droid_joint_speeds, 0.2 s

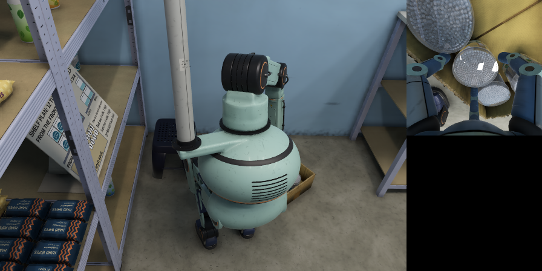R joints 41 102 70 105 10 -17, 200 -293 91, 0 0 -100, -63 -78 0, 97, tips 0 -57 147, 49 28 146, -49 28 147. Torso joints 22. Base. Camera -818 392 1393, 71 -23 -66, -29 -96 2

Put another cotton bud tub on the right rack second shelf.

[-0.02, 0.19, -0.29, -0.60, -0.02, 0.63, 0.31, 0.000, 0.000, 0.000, 0.000, 0.000, 0.000, 0.000, 0.000, 0.000, 0.000, 0.000, 0.000, 0.00]
